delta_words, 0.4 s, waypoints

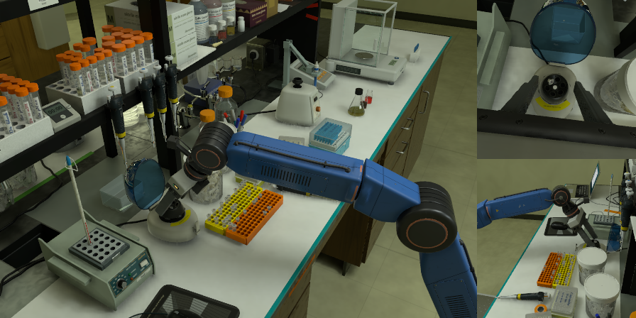R -192 768 971, -47 83 31, 55 0 83, 76. Camera 1772, -1 55 84, 100 1 0

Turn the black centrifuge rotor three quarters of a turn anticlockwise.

R left 1 down 2 away 1 tipaway 1 cw 39 close 6
